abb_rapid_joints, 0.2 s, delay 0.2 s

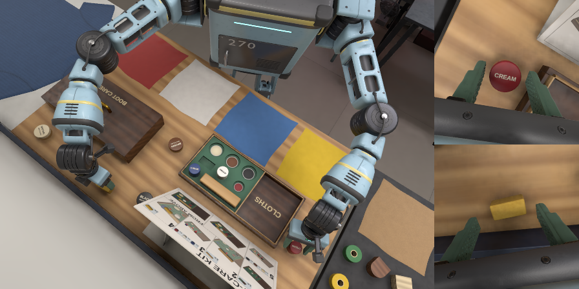R joints 100 43 -95 53 -89 78 -150, 601 -437 70, -1 -1 -100, 34 94 -1, 78. L joints 95 24 -91 51 78 -58 21, 698 238 43, 33 -5 -94, -16 -99 0, 56. Torso joints 466. Base. Camera 813 -58 969, -42 -2 -91, -17 98 6
T_ROB_R: MoveAbsJ [100.4,43.2,-95.1,53.2,-88.8,78.1,-150.0], vmax, fine, tool0;
T_ROB_R: g_MoveTo 77.8;
T_ROB_L: MoveAbsJ [95.5,24.1,-91.4,50.7,77.6,-58.4,20.7], vmax, fine, tool0;
T_ROB_L: g_MoveTo 56.0;
Set_torso [465.6];
Set_base [0.0,0.0,0.0];

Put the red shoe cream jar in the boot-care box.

T_ROB_L: MoveAbsJ [94.7,23.7,-91.3,49.8,77.4,-57.7,20.3], vmax, fine, tool0;
Set_base [-0.2,0.2,0.0];
